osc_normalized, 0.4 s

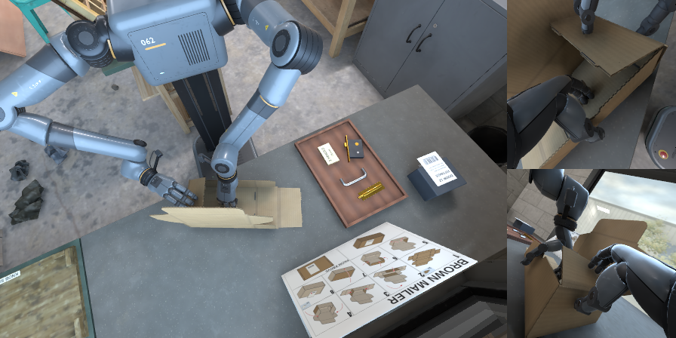R 467 -134 897, 50 50 -71, 58 41 70, 67, tips 21 2 123, 27 86 124, 6 86 124, -16 86 121. L 463 3 832, -31 17 -94, -82 45 35, 63, tips 16 -8 123, 27 -87 123, 6 -87 124, -16 -82 121. Base. Camera 770 67 1690, -38 5 -92, 30 95 -7

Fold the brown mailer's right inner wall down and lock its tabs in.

[0.027, 0.055, -0.083, -0.441, 0.222, 0.111, -0.02, -0.021, 0.027, 0.004, 0.003, -0.004, 0.006, 0.000, 0.000, 0.000, 0.000, 0.000, 0.000, 0.000, 0.000, 0.000, 0.000, 0.000, 0.000, 0.01, 0.000, 0.000, 0.000, 0.000, 0.000, 0.000, 0.000, 0.000, 0.000, 0.000, 0.000, 0.000, 0.000, 0.000, 0.000]
